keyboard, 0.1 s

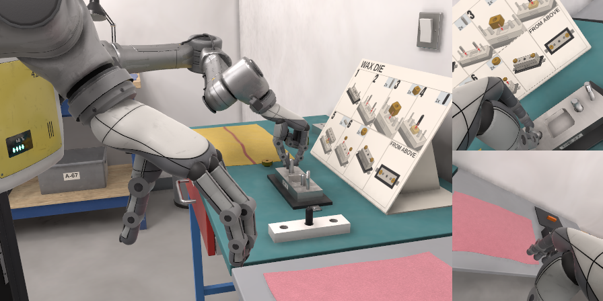R -51 226 423, 0 100 0, 96 0 -28, 104, tips 9 -10 133, 25 112 135, 7 113 135, -11 113 131. L 142 368 1044, 0 100 0, -98 0 -19, 1, tips 16 -38 134, 17 -61 135, 7 -49 68, -11 -46 60. Base. Camera 1278, -1 31 95, 100 4 0

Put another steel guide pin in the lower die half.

L> f2 x1
